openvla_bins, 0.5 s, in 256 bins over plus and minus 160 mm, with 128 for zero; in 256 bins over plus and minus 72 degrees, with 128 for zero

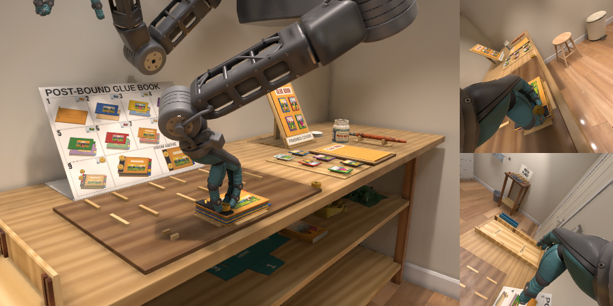R -330 -301 781, 0 97 24, -69 17 -71, 96, tips 15 -12 123, 21 106 124, 4 106 125, -13 107 122. L -12 103 748, -1 97 25, -60 19 -78, 18, tips 16 -30 124, 24 -63 125, 6 -63 125, -10 -43 56. Base. Camera 333, 0 -97 -24

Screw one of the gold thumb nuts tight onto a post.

128 128 128 128 128 128 255 128 128 128 128 128 128 128 128 128 128 128 128 128 127 127 128 115 125 59 128 139 131 129 121 130 128 122 129 128 128 128 128 128 128
